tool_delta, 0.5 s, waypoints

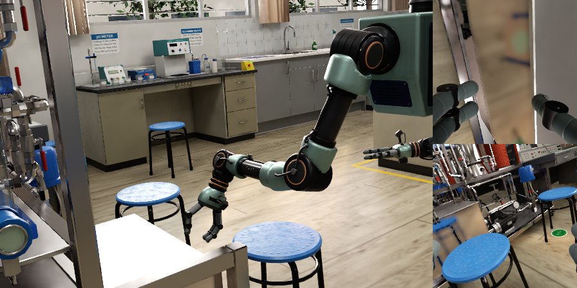R 574 494 1805, -100 7 5, 6 23 97, 126, tips 0 -75 146, 12 74 147, -12 74 147. L -100 580 1360, -45 86 -22, -78 -50 -36, 53, tips 0 36 145, 12 -34 147, -12 -34 147. Camera 1180, -2 22 98, 100 7 0

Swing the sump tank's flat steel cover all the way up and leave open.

R500500500 L511521519437512488501t500500500i500500499m500500499
